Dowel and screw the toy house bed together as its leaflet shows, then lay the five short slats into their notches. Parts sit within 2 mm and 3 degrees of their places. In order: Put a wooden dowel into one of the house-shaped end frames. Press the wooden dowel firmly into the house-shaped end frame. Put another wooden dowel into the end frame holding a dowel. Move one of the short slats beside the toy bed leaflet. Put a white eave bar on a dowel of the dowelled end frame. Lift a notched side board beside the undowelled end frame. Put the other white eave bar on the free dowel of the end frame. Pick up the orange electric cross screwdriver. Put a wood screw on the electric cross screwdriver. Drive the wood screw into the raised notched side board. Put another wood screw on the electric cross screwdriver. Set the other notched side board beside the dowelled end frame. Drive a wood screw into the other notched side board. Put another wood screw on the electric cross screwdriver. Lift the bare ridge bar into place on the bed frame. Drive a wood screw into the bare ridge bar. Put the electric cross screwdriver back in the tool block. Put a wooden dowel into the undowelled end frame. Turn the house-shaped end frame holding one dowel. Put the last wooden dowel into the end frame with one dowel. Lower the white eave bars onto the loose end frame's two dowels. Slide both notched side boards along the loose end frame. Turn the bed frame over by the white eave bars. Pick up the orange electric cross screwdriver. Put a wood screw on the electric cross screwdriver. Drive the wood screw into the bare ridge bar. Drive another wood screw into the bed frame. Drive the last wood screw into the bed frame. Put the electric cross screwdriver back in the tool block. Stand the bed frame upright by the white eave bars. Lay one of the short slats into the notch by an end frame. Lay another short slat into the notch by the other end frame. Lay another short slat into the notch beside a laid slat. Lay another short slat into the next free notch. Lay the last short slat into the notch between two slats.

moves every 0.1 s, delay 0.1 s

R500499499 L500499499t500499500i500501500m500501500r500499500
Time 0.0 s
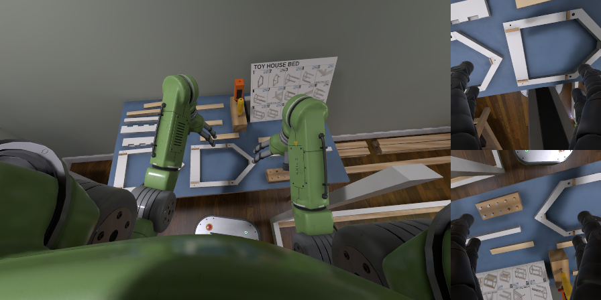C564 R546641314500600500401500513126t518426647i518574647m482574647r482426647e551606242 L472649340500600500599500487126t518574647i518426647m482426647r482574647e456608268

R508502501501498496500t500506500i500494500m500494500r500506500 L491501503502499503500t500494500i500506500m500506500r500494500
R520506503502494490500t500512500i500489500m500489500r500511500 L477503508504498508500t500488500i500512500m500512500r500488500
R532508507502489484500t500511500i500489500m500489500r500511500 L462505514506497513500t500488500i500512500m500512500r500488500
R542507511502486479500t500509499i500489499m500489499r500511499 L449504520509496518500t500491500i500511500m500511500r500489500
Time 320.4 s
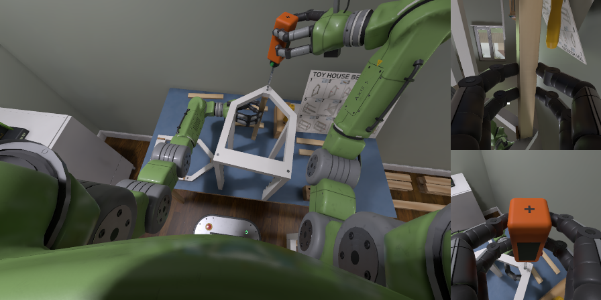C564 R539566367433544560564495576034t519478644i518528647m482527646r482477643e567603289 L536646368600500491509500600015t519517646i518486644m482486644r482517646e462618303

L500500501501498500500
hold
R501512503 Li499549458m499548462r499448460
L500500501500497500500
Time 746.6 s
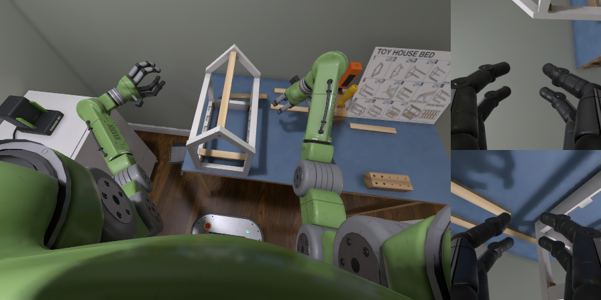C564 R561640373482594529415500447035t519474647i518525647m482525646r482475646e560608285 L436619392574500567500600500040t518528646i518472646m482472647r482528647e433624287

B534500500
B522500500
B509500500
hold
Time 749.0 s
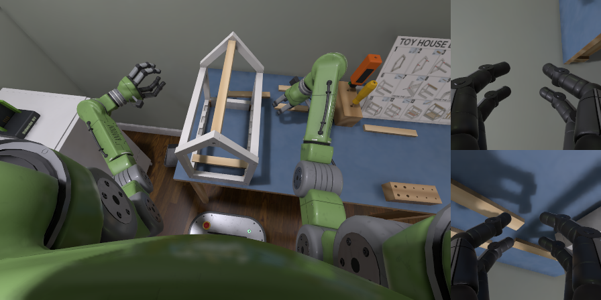C564 R561640373482594529415500447035t519474647i518525647m482525646r482475646e560608284 L436619392574500567500600499040t518528646i518472646m482472647r482528647e433624285

hold
hold
L501500499
Rt500499499i500501499m500502500r500499500
R499493508500499501500t500496499i500505499m500505500r500495500
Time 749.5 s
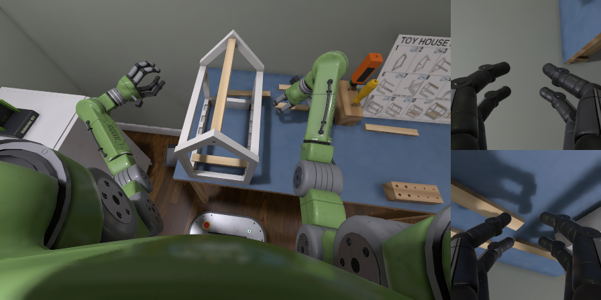C564 R561640373482594529415500447035t519474647i518525647m482525646r482475646e560608284 L436619392574500567500600500040t518528646i518472646m482472647r482528647e433624286

R496485519501498501500i500505500
R491477531502497502500t500497500
R487472539503495503500
R484468543504493504500
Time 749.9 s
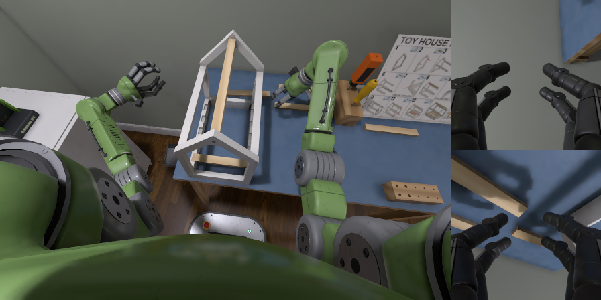C564 R558633383478593529417498444043t519471646i518530647m482529646r482470647e560600296 L436619392574500567500600500040t518528646i518472646m482472647r482528647e433624286

R481468543505492505500
R476471542506490507500
R472475540507488509500
R468486532510484511500
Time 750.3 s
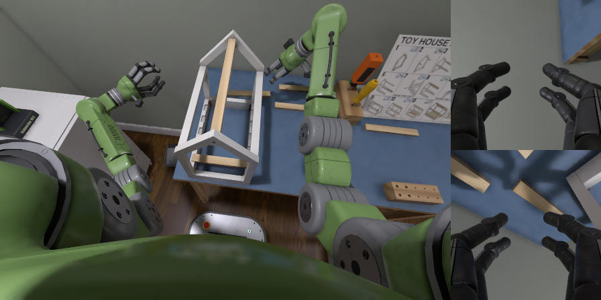C564 R549620402466589531426495433044t519470646i518530647m482530646r482470647e561585311 L436619392574500567500600499040t518528646i518472646m482472647r482528647e433624285

R464500522512480514500
R468520505512479515500
R475535489512479514500
R484543480510482513500
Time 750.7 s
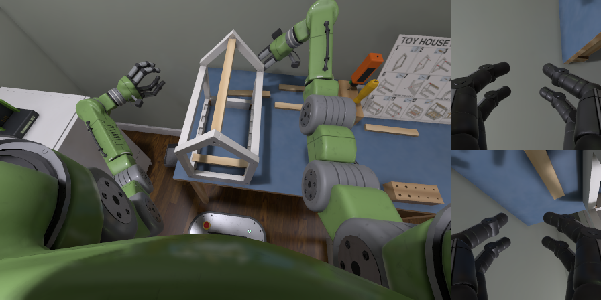C564 R534623409441576529450495413044t519470646i518530647m482530646r482470647e561588314 L436619391574500567500600499040t518528646i518472646m482472647r482528647e433624285

R491542479508485511500
R496537485506490508500
R500531492504494504500
R501519496502497502500
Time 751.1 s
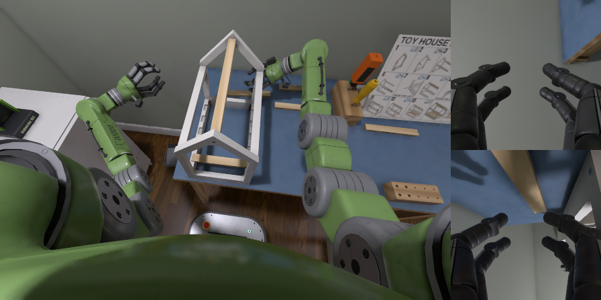C564 R530640402427564524469499405044t519470646i518530647m482530646r482470647e563596311 L436619392574500567500600500040t518528646i518472646m482472647r482528647e433624285

hold
hold
hold
R499504500
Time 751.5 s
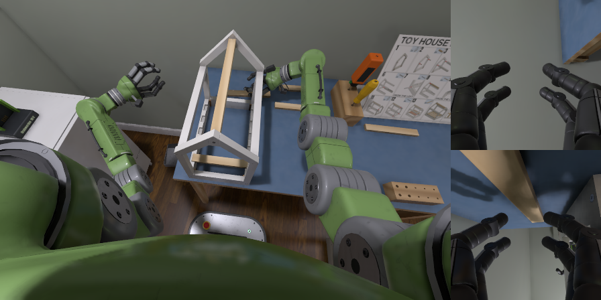C564 R530643402426563523470500405044t519470646i518530647m482530646r482470647e564597311 L436619391574500567500600500040t518528646i518472646m482472647r482528647e433624285

R499510501
R500512500
R501511499
R501508498
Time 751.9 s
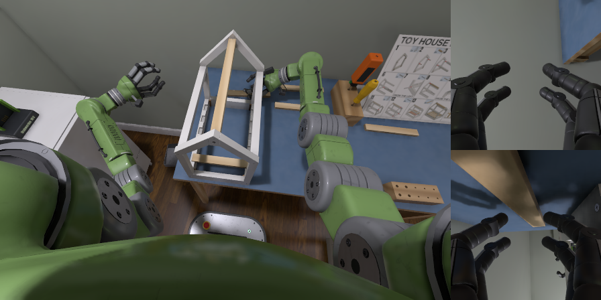C564 R529648402426563523470499404044t519470646i518530647m482530646r482470647e564596313 L436619392574500567500600499040t518528646i518472646m482472647r482528647e433624285

R500504498501501500500
R500502498
hold
hold
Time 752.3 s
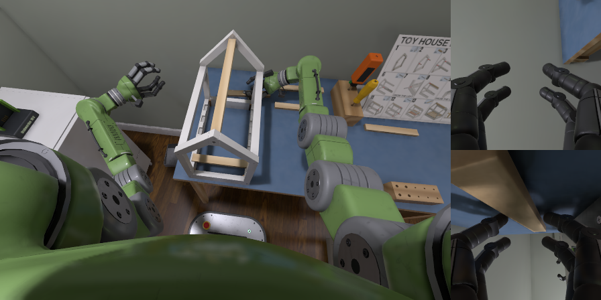C564 R530649403426563524470500405044t519470646i518530647m482530646r482470647e564597313 L436619392574500567500600500040t518528646i518472646m482472647r482528647e433624286

Rt500502500i500497500m500498500r500503500
Rt500508500i500492500m500492500r500508500
Rt500511500i500488500m500489500r500512500
Rt500512500i500488500m500489500r500512500
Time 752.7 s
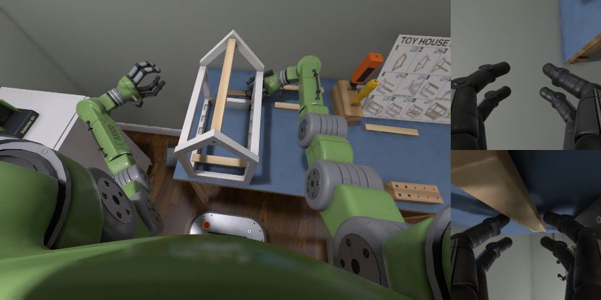C564 R530649403426563524470500405034t519477646i518527647m482524646r482476647e564596313 L436619392574500567500600500040t518528646i518472646m482472647r482528647e433624286

Rt500505500i500487500m500490500r500507500
Rt500499500i500499499m500496500r500505500
Rt500502499i500497499r500501500
Rt500519493i500474490m500480491r500522490
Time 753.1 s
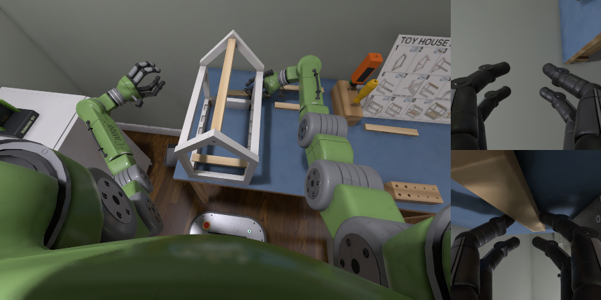C564 R530649403426563524470500405030t519479647i518525647m482516646r482484647e564596313 L436619392574500567500600500040t518528646i518472646m482472647r482528647e433624286

Rt500534482i500454474m500460474r500541473
Rt500541472i500442456m500452459r500548458
Rt500538475i500443458m500461467r500538467
R501498499t500536477i500443460m500462470r500537470
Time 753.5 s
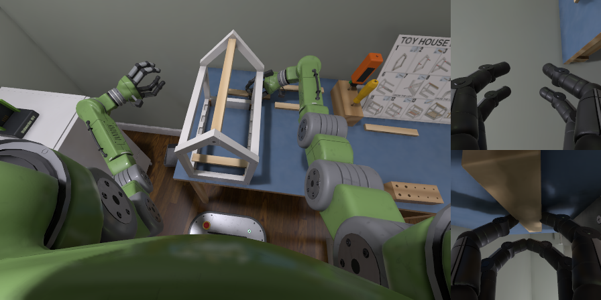C564 R530649403426563524470500405023t519486645i518525647m482505641r482496640e564596313 L436619392574500567500600500040t518528646i518472646m482472647r482528647e433624286

R501495499i500443459m500462469
R500490499t500534479i500444461m500464472r500536472
R500484498t499529484i500449469m500470479r500530479
R500479497t499523489i500456477m500477486r500523486
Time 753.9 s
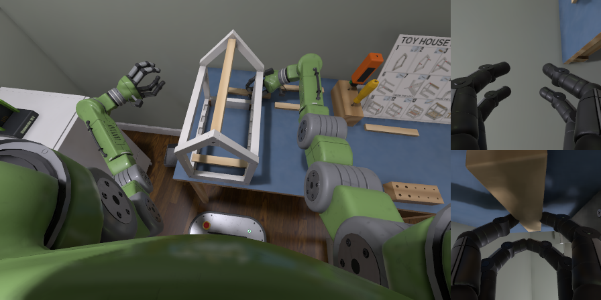C564 R529646403426563524469500405023t519485645i518525647m482505641r482496641e563597311 L436619391574500567500600499040t518528646i518472646m482472647r482528647e433624285

R500477498t499517493i500464484m500484492r500516492
R500485498t500516493i500466485m500486493r500514493
Ri500467486
R501499498
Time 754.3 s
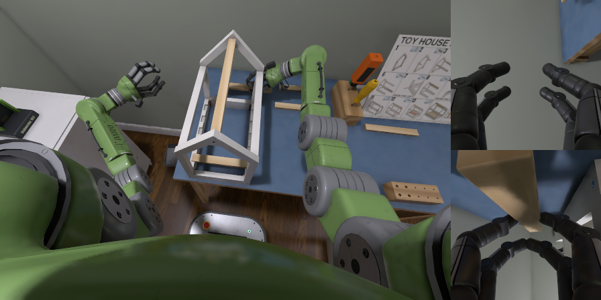C564 R529640402426563524469500405024t518483646i518524647m482506642r482495642e563596311 L436619392574500567500600500040t518528646i518472646m482472647r482528647e433624285

Rt500517493i500469487m500486493r500513493
R501496499
R501484500500500501500
R502469502500500503500i500470488m500487494r500513494
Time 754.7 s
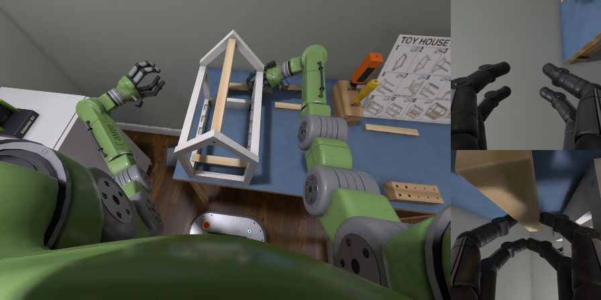C564 R530639403426563524470500405025t518483646i518524647m482506642r482495642e563596311 L436619391574500567500600500040t518528646i518472646m482472647r482528647e433624285

R506455505501501504500t500517493r500512494
R509446506501501505500i500471488
R513441506500501505500m500488494
R516441504500500505500
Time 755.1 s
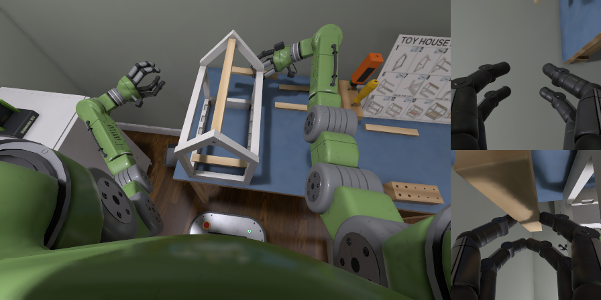C564 R532619405422558525468499405025t518483646i518523647m482506643r482495642e565590313 L436619391574500567500600500040t518528646i518472646m482472647r482528647e433624285

R519442500501500506500t500516494i500472489
R522443497501501506500r500511494
R526445493501501506500t500518493i500470488m500486493r500514493
R529446489501500506500t500522490i500466484m500482490r500518490
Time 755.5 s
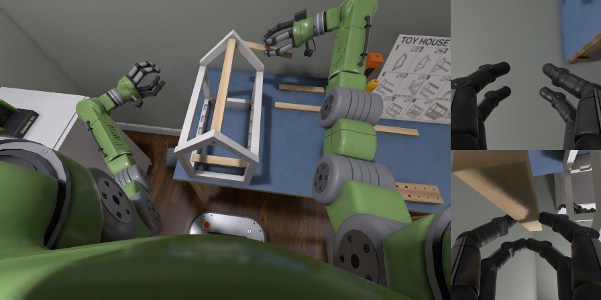C564 R542591405418550527467497406025t518482647i518523647m482506643r482495642e573575315 L436619391574500567500600500040t518528646i518472646m482472647r482528647e433624285

R532451483500500506500t500518492i500471488m500487493r500513493
R536457477500500507500t500521491i500467486m500483491r500516491
R539468469501500508500t500524489i500464482m500480488r500520488
R541480461501500508500t500527487i500460479m500476485r500523485
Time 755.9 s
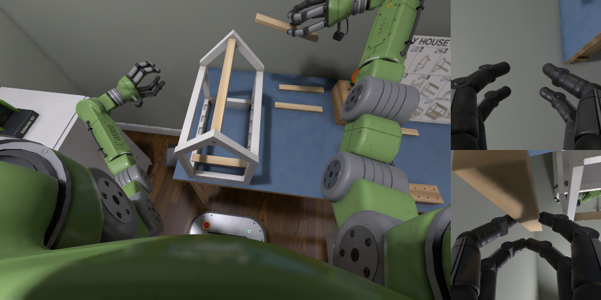C564 R557572396414542529466495406024t518483646i518523647m482506643r482495642e582569310 L436619391574500567500600500040t518528646i518472646m482472647r482528647e433624285

R538498456501499508500t500529485i500457476m500473482r500527482
R533514454501499508500t500531482i500454472m500470479r500529479
R525531456501499507500t500531483i500454473m500471480r500529480
R516542459501498506500r500528480
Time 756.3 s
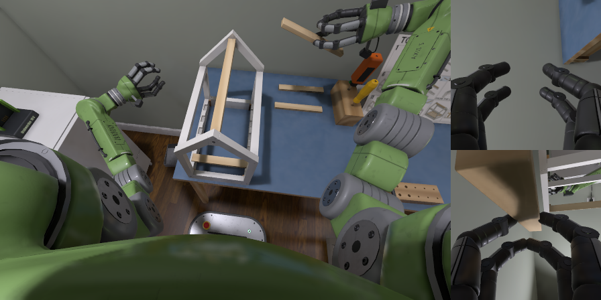C564 R571576378410532531466494406024t519484646i518523647m482505642r482496642e587580297 L436619392574500567500600500040t518528646i518472646m482472647r482528647e432624286

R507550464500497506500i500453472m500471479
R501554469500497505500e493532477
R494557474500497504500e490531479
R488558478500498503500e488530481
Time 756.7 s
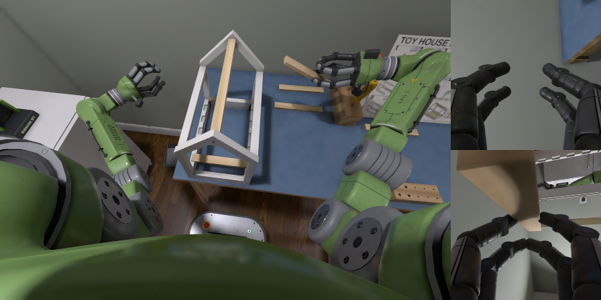C564 R573595365408526529468492406023t519484646i518523647m482505642r482496642e586592287 L436619392574500567500600500040t518528646i518472646m482472647r482528647e432624286

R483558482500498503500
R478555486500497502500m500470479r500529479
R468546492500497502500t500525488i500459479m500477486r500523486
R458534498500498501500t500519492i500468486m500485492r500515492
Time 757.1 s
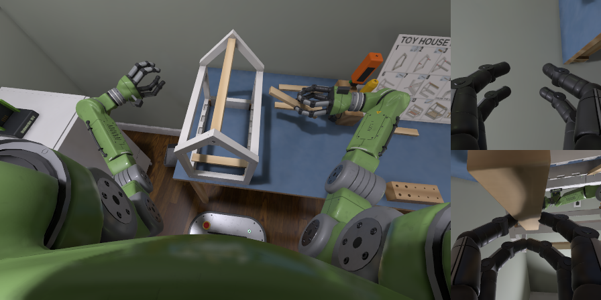C564 R562621359406521526472491404023t519484646i518523647m482505642r482496642e577607279 L436619392574500567500600500040t518528646i518472646m482472647r482528647e432624286

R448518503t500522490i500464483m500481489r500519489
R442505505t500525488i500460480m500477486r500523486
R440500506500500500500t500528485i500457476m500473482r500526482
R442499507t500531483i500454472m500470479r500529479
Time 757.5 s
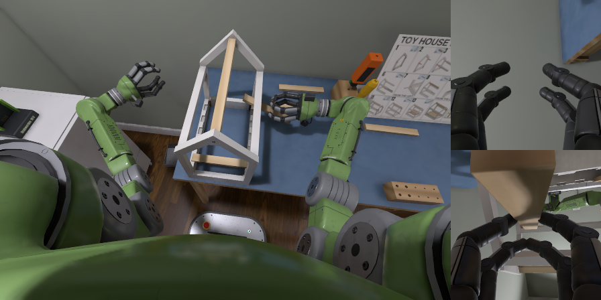C564 R542626361406522525473491404023t519483646i518523647m482506642r482496642e569613276 L436619392574500567500600500040t518528646i518472646m482472647r482528647e433624286

R447498506i500455473m500471480r500528480
R452498505
R460499504
R468498505t500530484r500528481
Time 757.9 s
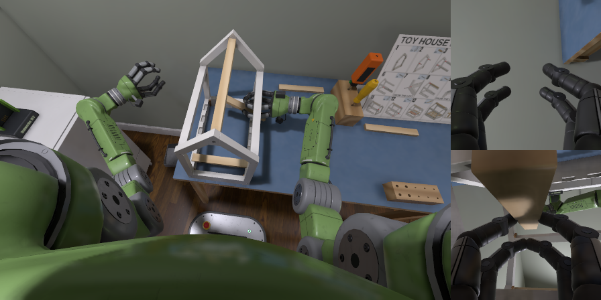C564 R517626364405522524473491404023t519483646i518523647m482506642r482496642e559617274 L436619392574500567500600499040t518528646i518472646m482472647r482528647e433624286

R478498510
R486498515
R491499514
R493499510
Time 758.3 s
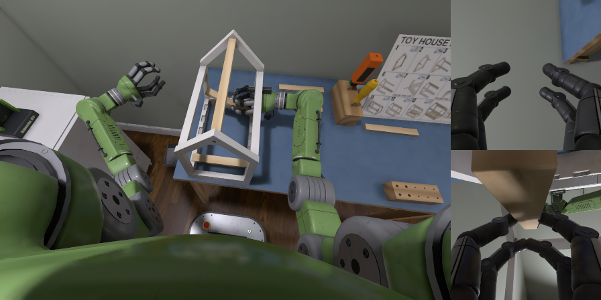C564 R510626369405521524473491404023t519483646i518523647m482506642r482496642e558616277 L436619392574500567500600499040t518528646i518472646m482472647r482528647e433624286

R497498505t499527486i500458477m500474484r500525484
Rt499521490i500466484m500482490r500517490
Rt500515494i500475490m500491495r500509496
Rt500514495i500476491m500491496r500508497
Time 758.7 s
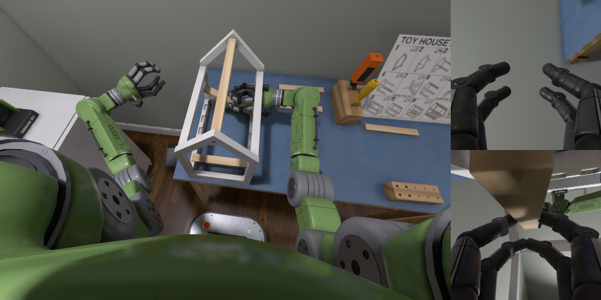C564 R509626371405521525473491404024t518483646i518523647m482506643r482496642e557616279 L436619392574500567500600500040t518528646i518472646m482472647r482528647e433624286

R501500498r500509496
R504502494499501496500t500516494i500475490m500490495
R505504490498501492500
R501508492497500488500t500515494i500477491m500491496r500509496e498494497 Le500501501
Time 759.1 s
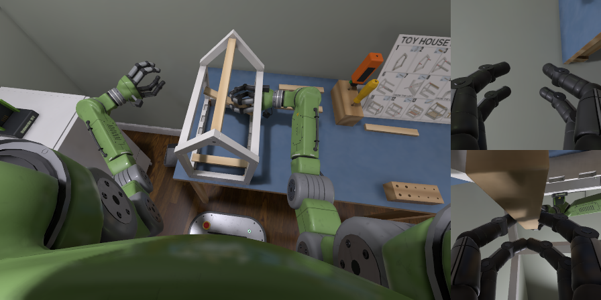C564 R510627369407527525471491405024t518482647i518522647m482507643r482495643e557616277 L436619392574500567500600499040t518528646i518472646m482472647r482528647e433624286

R496512498496500485500t500517493i500475490m500489494r500510494e496492504
R495514501496500485500t500519492i500471488m500486493r500514493e495494507
R496514501497500487500t500522490i500467485m500482490r500517490e495496506
R497511500498500490500t500525488i500464482m500479487r500520487e496497505
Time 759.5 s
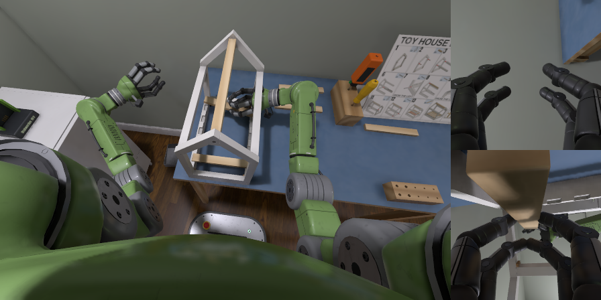C564 R508633369414545523470492405024t518482647i518522647m482506643r482495642e556614278 L436619392574500567500600499040t518528646i518472646m482472647r482528647e433624286

R499508499499500494500t500527486i500461479m500476485r500523485e497498504
R500506499499500497500t500526487i500462481m500477486r500522487
R500506499t500519492i500471488m500486493r500513493
R500506499t500515494i500477491m500492496r500508496
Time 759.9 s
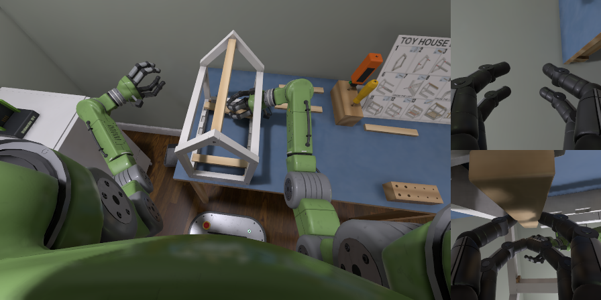C564 R508637369418553522469492405023t519483646i518522647m482506642r482496642e554613279 L436619392574500567500600500040t518528646i518472646m482472647r482528647e433624286

R501505499m500491496
Rt500517494i500474490m500489495r500511495
Rt500520491i500468486m500483491r500516491
Rt500523489i500464483m500479488r500520489
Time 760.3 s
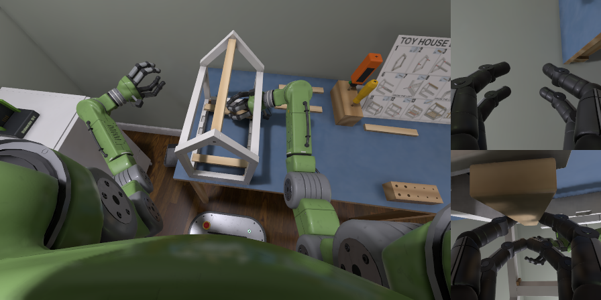C564 R508639370418553522469492405024t518483647i518523647m482506643r482495642e554614279 L436619392574500567500600500040t518528646i518472646m482472647r482528647e433624286

Rt500526487i500461480m500476485r500523486
Rt500529484i500456475m500472481r500527481
R500502500500501500500t501530483i500454473m500471479r500528480
R500502501500502500500t501530484m500471480
R500502502500502500500t501530484r500528480
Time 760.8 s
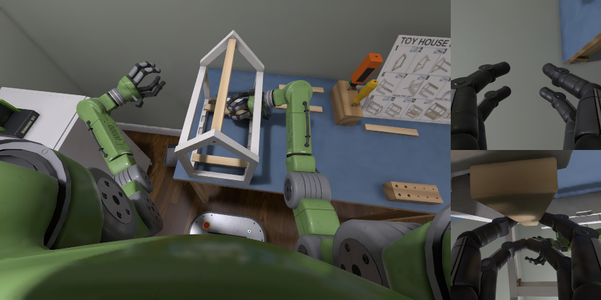C564 R508639370418553523469492405023t518484646i518523647m482506642r482496642e554614279 L436619392574500567500600500040t518528646i518472646m482472647r482528647e433624286

R500502503500503500500t500530483i499453472m500470479r500529479
R500502503500504500500
R500502503500504501500
R500501503500503501500
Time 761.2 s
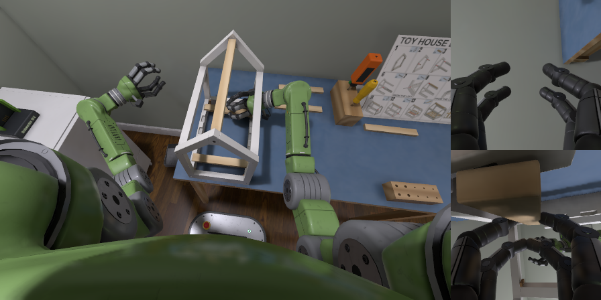C564 R507639371419553525466492406023t518484646i518523646m482506642r482496642e554614278 L436619392574500567500600500040t518528646i518472646m482472647r482528647e433624286

R500501503500503500500t501532482i499453472m500469478r500530478
R500501503501504500500
R501501503
R501502502
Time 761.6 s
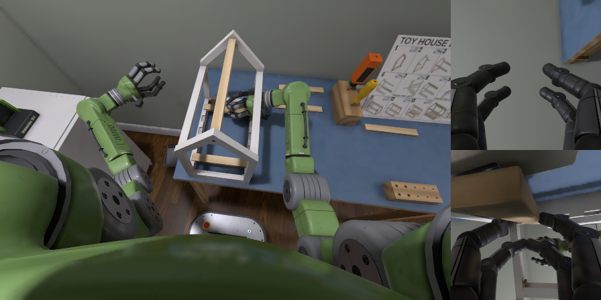C564 R507639372420553528463492408023t517483646i518522646m482506642r482496642e554615278 L436619392574500567500600500040t518528646i518472646m482472647r482528647e433624286

Ri499454473
R501503500i499454474r500529479
R501504500i499454474m500470479
Ri498454474
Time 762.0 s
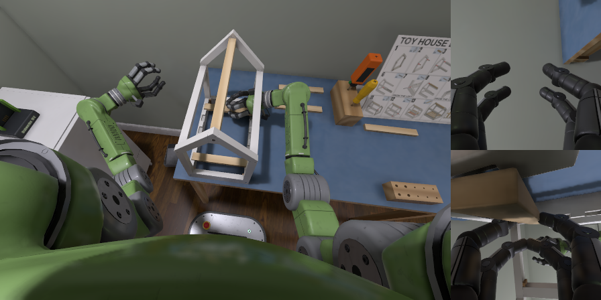C564 R507639373420552528462493408023t517483646i518522646m482506642r482496642e554615278 L436619392574500567500600500040t518528646i518472646m482472647r482528647e433624286

Rt502532482i498454474
Ri498455474
Ri498455475
Ri498455475
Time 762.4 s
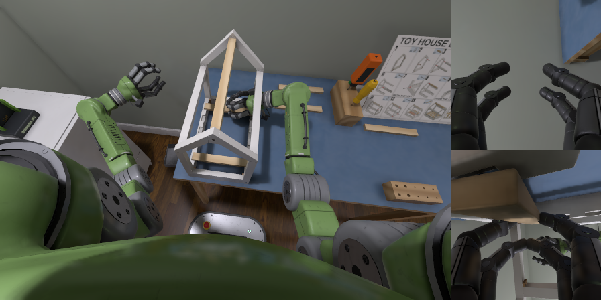C564 R507639373420552529462493408023t518483646i518522646m482506642r482496642e554615278 L436619392574500567500600500040t518528646i518472646m482472647r482528647e433624286

R500502500500500500500i498454475
R500501500i498454475
R500501501500499501500i498455475
R500501502i498455475
R500502502500500500500i498455475
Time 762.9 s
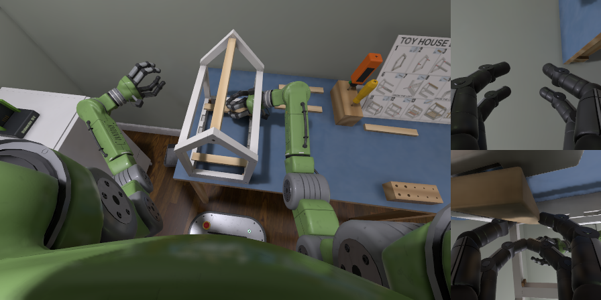C564 R507639372419552527465493407023t518483646i518522646m482506642r482496642e554615279 L436619392574500567500600500040t518528646i518472646m482472647r482528647e433624286

R500501502500500500500i498455475
Ri498455475
R500502502501500500500i497455475
Ri497455475
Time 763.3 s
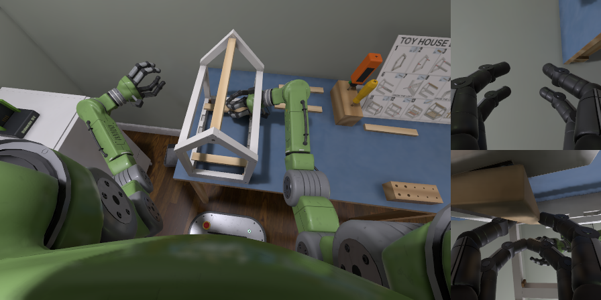C564 R507639373418552525466492406023t518483646i518522646m482506642r482496642e554614281 L436619392574500567500600500040t518528646i518472646m482472647r482528647e433624286

Ri497455475
R501503500i497455475
Ri497455475
R501504500i497455475
R501505500i497455475
Rt500532481i497455475
Ri497455475
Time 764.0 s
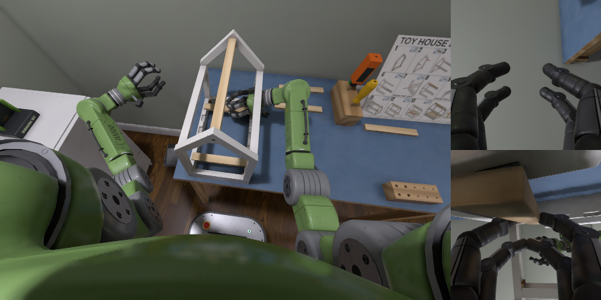C564 R507640374418552525467493406023t518483646i518522646m482506642r482496642e554614281 L436619392574500567500600500040t518528646i518472646m482472647r482528647e433624286

Rt501532481i497455475
Ri497454475
Rt501533481i497454475r500530479
R501503500i497454474m500469478
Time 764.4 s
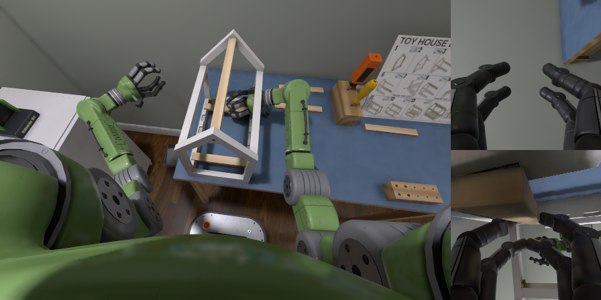C564 R507640374418552525467493406023t518483646i518522646m482506642r482496642e554614281 L436619392574500567500600500040t518528646i518472646m482472647r482528647e433624286

R501501500i497454474
R501501501500501500500i497454475
Ri497455475m500470479r500529479
Rt501533481i497455475
